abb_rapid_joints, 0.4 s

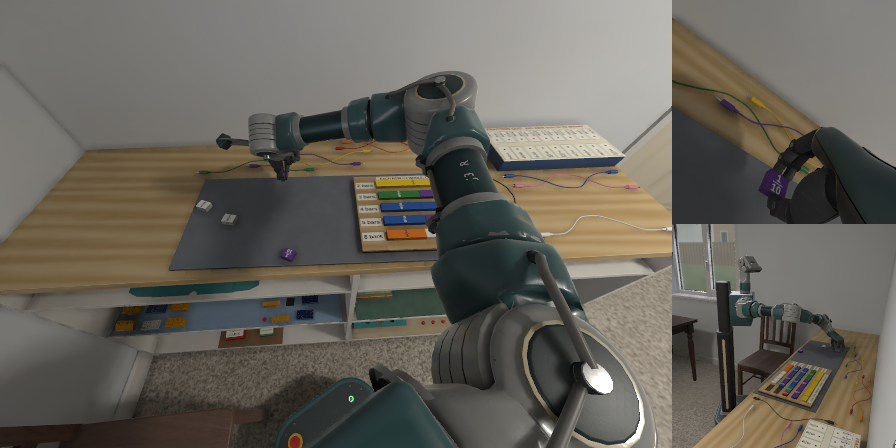R joints 95 39 -110 86 -126 70 -88, 671 -207 68, 4 -3 -100, 84 -54 5, 21, tips 15 29 124, 24 64 125, 7 64 125, -10 41 57, -21 41 52. Torso joints 609. Base. Head -32 52. Camera 118 -43 543, 52 -32 -79, -53 -85 0
MoveAbsJ [95.3,38.7,-110.0,86.2,-126.4,70.4,-88.1], vmax, fine, tool0;
g_MoveTo 20.7;
Set_thumb [15.1,28.6,124.1];
Set_index [23.8,64.3,125.1];
Set_middle [6.8,64.3,124.8];
Set_ring [-9.5,41.0,57.0];
Set_little [-21.5,40.5,52.3];
Set_torso [609.4];
Set_base [0.0,0.0,0.0];
Set_head [-32.0,52.1];

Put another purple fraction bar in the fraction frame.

MoveAbsJ [98.1,59.1,-112.5,105.9,-131.9,70.3,-88.7], vmax, fine, tool0;
g_MoveTo 5.8;
Set_thumb [17.1,48.6,117.1];
Set_index [22.3,54.3,122.2];
Set_middle [6.1,54.0,120.9];
Set_ring [-10.2,43.6,55.5];
Set_little [-21.8,42.3,50.7];
Set_base [-0.1,0.0,0.0];
